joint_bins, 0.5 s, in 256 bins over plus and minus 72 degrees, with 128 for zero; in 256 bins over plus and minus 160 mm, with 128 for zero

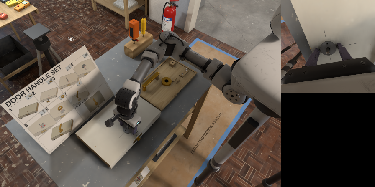R joints -6 97 -87 110 -83 90 14, 465 411 68, 0 1 -100, 98 21 0, 60. Torso joints 608. Base. Camera 92 652 926, 45 -38 -81, -64 -77 0

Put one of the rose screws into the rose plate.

134 133 136 132 136 133 127 47 128 128 128 128
